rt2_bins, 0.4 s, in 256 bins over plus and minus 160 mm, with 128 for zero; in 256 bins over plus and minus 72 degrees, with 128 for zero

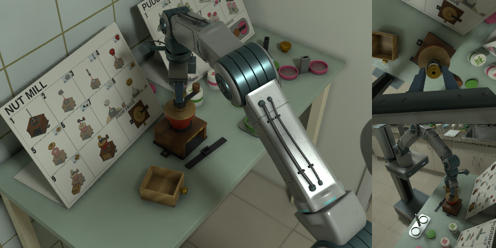R 687 -135 186, 0 0 -100, 73 -68 0, 36. Camera -113 550 1095, 54 -47 -70, -67 -74 -1

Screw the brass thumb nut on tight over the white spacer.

0 128 128 128 128 128 207 172
